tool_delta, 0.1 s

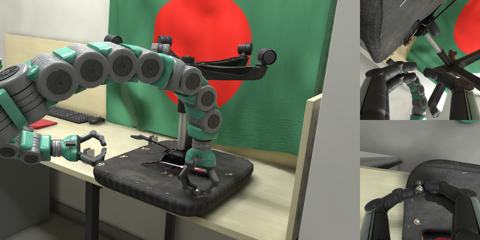R 92 511 1116, 0 100 0, -93 0 38, 15, tips 0 -17 129, 12 16 130, -12 16 131. L -223 439 1271, 98 -1 22, -16 -70 70, 11, tips 0 15 130, 12 -13 131, -12 -14 131. Camera 591, 2 25 97, 100 -7 0

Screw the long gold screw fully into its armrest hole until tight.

R501502500500500441499t500500500i500500500m500500500 L500500500500500500499t500500500i500500500m500500500
